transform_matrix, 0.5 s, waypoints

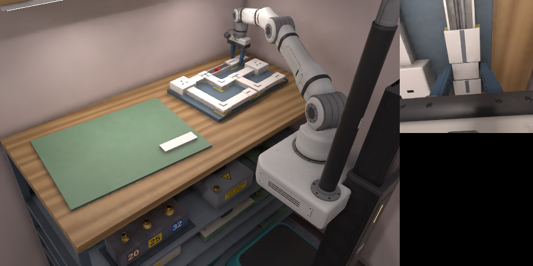R 741 -311 930, 0 0 -100, 100 7 0, 46. Base. Camera -377 969 1744, 58 -54 -61, -66 -75 4
matrix: -0.067 0.998 0.002 0.741 0.998 0.067 0.004 -0.311 0.004 0.003 -1.000 0.930; gripper: 0.046
base: 0.000 0.000 0.000

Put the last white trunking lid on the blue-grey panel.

matrix: -0.063 0.998 -0.002 0.734 0.998 0.063 0.005 -0.296 0.005 -0.002 -1.000 0.956; gripper: 0.054
